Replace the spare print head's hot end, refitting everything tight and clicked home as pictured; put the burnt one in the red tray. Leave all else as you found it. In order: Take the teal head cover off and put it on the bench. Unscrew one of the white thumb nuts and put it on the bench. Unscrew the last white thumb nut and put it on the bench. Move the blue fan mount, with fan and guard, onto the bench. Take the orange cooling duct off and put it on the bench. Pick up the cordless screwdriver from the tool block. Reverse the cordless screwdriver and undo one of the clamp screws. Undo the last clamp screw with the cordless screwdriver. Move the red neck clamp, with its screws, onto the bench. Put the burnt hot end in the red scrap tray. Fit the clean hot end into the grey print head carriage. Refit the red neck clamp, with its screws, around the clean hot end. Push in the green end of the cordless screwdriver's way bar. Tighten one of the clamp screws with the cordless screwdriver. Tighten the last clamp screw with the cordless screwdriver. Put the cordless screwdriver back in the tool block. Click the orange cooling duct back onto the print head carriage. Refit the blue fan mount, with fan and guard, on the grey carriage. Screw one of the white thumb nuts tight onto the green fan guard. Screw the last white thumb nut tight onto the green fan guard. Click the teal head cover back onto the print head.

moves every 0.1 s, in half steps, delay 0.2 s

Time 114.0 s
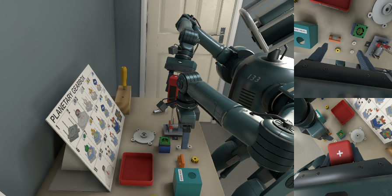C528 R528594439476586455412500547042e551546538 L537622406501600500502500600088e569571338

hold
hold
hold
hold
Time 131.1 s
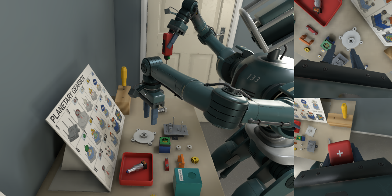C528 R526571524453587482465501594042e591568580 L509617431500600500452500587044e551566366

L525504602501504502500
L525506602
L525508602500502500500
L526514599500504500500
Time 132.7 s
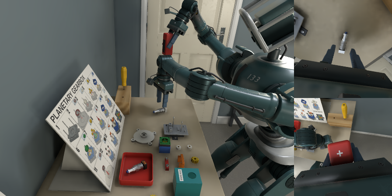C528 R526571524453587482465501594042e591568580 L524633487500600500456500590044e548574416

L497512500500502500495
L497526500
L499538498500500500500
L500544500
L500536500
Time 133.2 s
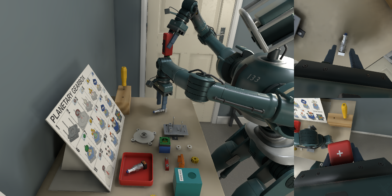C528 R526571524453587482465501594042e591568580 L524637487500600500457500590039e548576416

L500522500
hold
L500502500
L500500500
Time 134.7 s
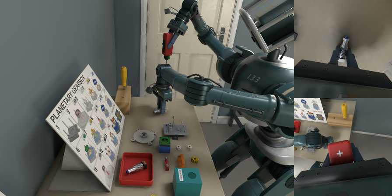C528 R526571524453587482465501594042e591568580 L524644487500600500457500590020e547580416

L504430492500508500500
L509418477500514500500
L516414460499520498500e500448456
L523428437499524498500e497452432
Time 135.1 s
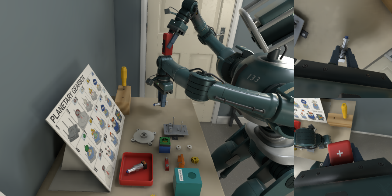C528 R526571524453587482465501594042e591568580 L524631486500600500461500592020e548575415

L530452417499526498500
L532476408500526497500
L534492404499526498500
L537506404499526498500
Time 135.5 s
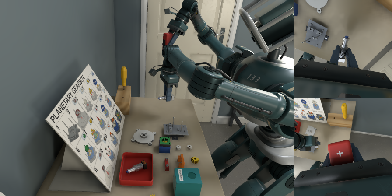C528 R526571524453587482465501594042e591568580 L530618471500600500479500598020e547565400

L533516409499524498500
L526528426499518498500
L520538446499512498500
L512544471499506498500
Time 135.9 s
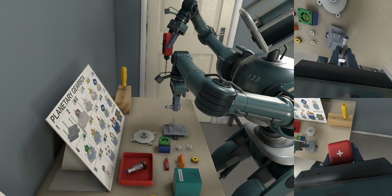C528 R526571524453587482465501594042e591568580 L536619450499600500497500600020e548565378

L505544491
L500542497500502500500
L502540499
L500530500e498508501
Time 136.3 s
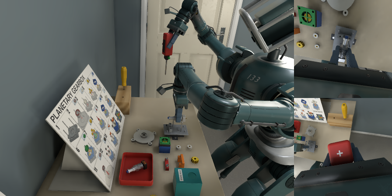C528 R526571524453587482465501594042e591568580 L538629445500600500501500600020e549570371

L500520500
L500510500
hold
hold
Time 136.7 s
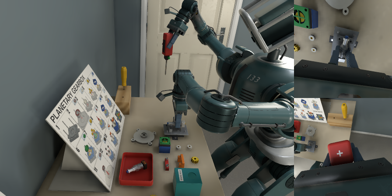C528 R526571524453587482465501594042e591568580 L538634445500600500502500600020e548573370

hold
L500502500
L500508500
L500510500
L500508500
hold
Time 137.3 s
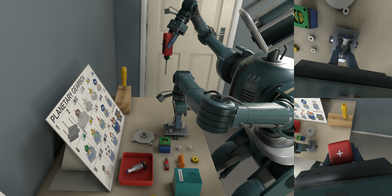C528 R526571524453587482465501594042e591568580 L538636445500600500502500600020e548574370

hold
hold
L500504500
L500506500
hold
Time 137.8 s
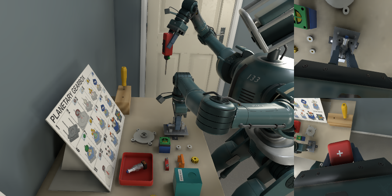C528 R526571524453587482465501594042e591568580 L538637445500600500502500600020e548574370

hold
L500500500
hold
L500500500500500500539
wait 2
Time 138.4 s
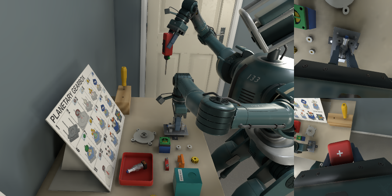C528 R526571524453587482465501594042e591568580 L538638445500600500502500600020e548575371

hold
hold
hold
hold
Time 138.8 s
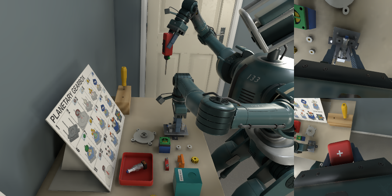C528 R526571524453587482465501594042e591568580 L538638445500600500502500600048e548575371

hold
L500498500
L500488500
L500474500
L500458500
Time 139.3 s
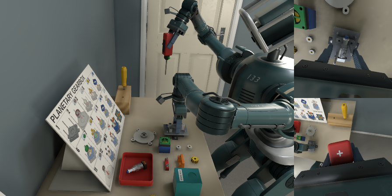C528 R526571524453587482465501594042e591568580 L538637445500600500502500600059e548575371

L502446499
L498444494
L494452484
L487462456
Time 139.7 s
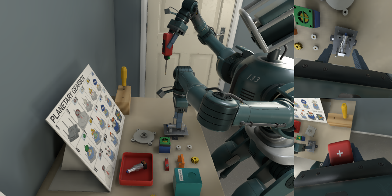C528 R526571524453587482465501594042e591568580 L538629445500600500502500600059e549571370

L482472429
L477482410
L473492403
L472500401e543508427
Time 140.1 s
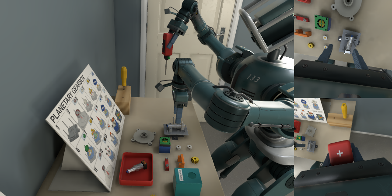C528 R526571524453587482465501594042e591568580 L536620436500600500502500600059e552568362

L472506401e544510434
L474520404e544518440
L477534410e542524447
L481548427
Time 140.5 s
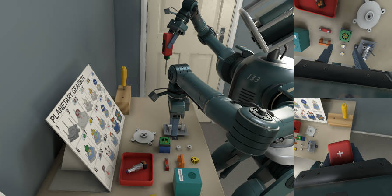C528 R526571524453587482465501594042e591568580 L529619414500600500502500600059e562570346

L486558449
L492558472
L497550487
L499534496500500500500
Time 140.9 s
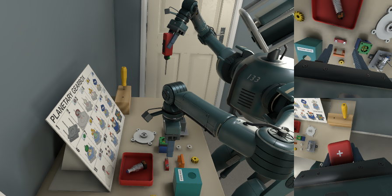C528 R526571524453587482465501594042e591568580 L525629398500600500502500600059e569576337

L500522497
hold
hold
hold
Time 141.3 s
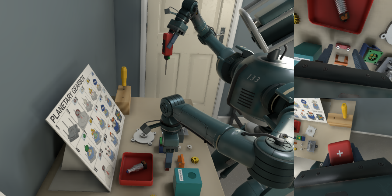C528 R526571524453587482465501594042e591568580 L524638396500600500502500600059e569580336

L500506500
L500514500
L501522502
L501524502
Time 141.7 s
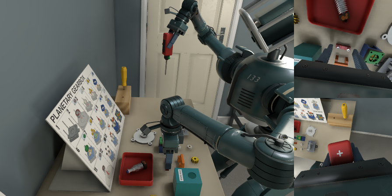C528 R526571524453587482465501594042e591568580 L524639396500600500502500600059e569580336

L500518500
L500512500
L500506500
hold
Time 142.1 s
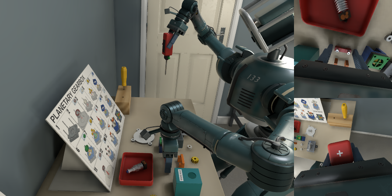C528 R526571524453587482465501594042e591568580 L524643397500600500502500600059e569582336

hold
L500500500500500500482
hold
hold
hold
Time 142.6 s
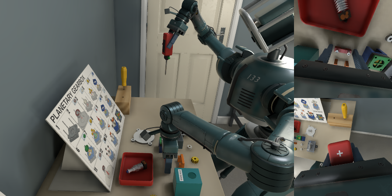C528 R526571524453587482465501594042e591568580 L524644397500600500502500600058e569582336

hold
hold
L500494500500500500493
L500482500500500500504
L500464500
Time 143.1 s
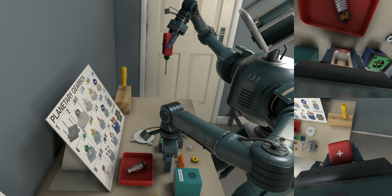C528 R526571524453587482465501594042e591568580 L524644397500600500502500600047e569582336

L500444503
L503428516e493462511
L506420535
L506426557
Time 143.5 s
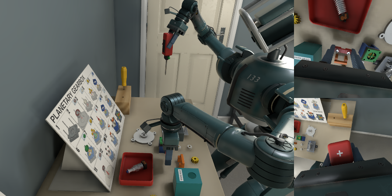C528 R526571524453587482465501594042e591568580 L524634397500600500502500600047e569579336

L510444578
L512466589
L513482596
L514494598e459482569
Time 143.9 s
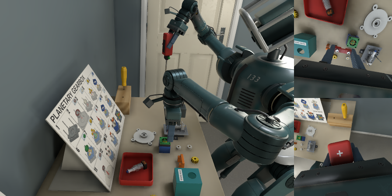C528 R526571524453587482465501594042e591568580 L526620411500600500502500600047e563571344

L514502598
L513508593
L511514582
L509524563
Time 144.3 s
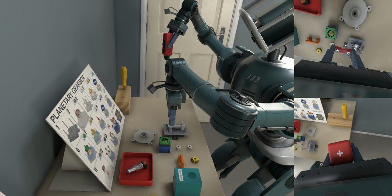C528 R526571524453587482465501594042e591568580 L530619433500600500502500600047e554568359

L504532539
L503538519
L502540506
L501536502500500500500
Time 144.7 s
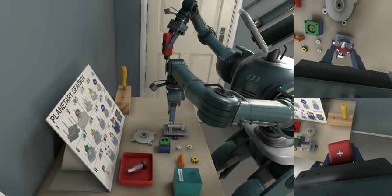C528 R526571524453587482465501594042e591568580 L531625445500600500502500600047e549569371

L500524500
L502512499
L502506499
hold
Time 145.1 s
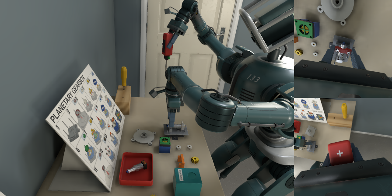C528 R526571524453587482465501594042e591568580 L531631445500600500502500600047e548573372

hold
hold
L500504500
L500508500
L500510500
